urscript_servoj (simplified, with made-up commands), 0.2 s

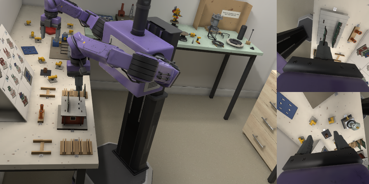R joints 121 117 86 136 -15 -157 47, 270 -438 177, 0 0 -100, -67 74 0, 70. L joints 119 24 76 115 -31 -98 -4, 352 22 155, -9 4 -99, 88 -47 -10, 3. Torso joints 675. Base. Camera 949 954 863, -61 -59 -53, -76 62 19
right: servoj([2.1040, 2.0413, 1.5012, 2.3671, -0.2560, -2.7343, 0.8125])
right: rq_move(65)
left: servoj([2.0746, 0.4254, 1.3277, 2.0048, -0.5484, -1.7058, -0.0749])
left: rq_move(246)
set_torso([0.675])
set_base([0.000, 0.000, 0.0000])

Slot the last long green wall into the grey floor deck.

right: servoj([2.1040, 2.0406, 1.5003, 2.3656, -0.2569, -2.7349, 0.8120])
left: servoj([2.0457, 0.4718, 1.2844, 2.0201, -0.5916, -1.7023, -0.1132])
left: rq_move(254)
set_base([0.000, 0.000, 0.0002])
